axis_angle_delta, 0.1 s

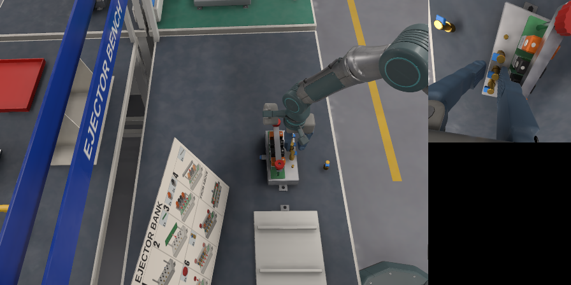R 579 -320 65, 3 0 -100, 99 16 3, 28. Base. Camera 624 457 1227, 15 -54 -83, -98 -18 -6

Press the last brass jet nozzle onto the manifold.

position: 0.0 0.0 0.0; rotation: 0.90 0.14 -0.42 0.1
base: 0.0 0.0 0.0
